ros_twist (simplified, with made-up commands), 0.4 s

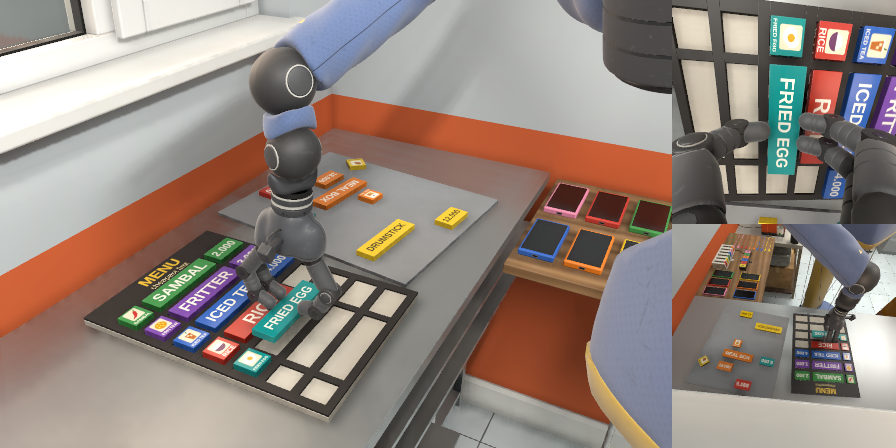R 318 -634 48, 5 -3 -100, 71 -71 6, 32, tips 0 -28 159, 15 26 160, -15 26 160. Base. Camera 494 177 661, -26 -83 -49, -95 30 0

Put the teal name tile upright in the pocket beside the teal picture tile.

twist: {linear: {x: -0.004, y: 0.003, z: -0.040}, angular: {x: -0.01, y: -0.02, z: 0.00}}
gripper: {position: 0.017}
thumb: {thumb_x: 0.000, thumb_y: 0.000, thumb_z: 0.000}
index: {index_x: 0.000, index_y: 0.000, index_z: 0.000}
middle: {middle_x: 0.000, middle_y: 0.000, middle_z: 0.000}
cmd_vel: {linear: {x: 0.000, y: 0.000}, angular: {z: 0.000}}
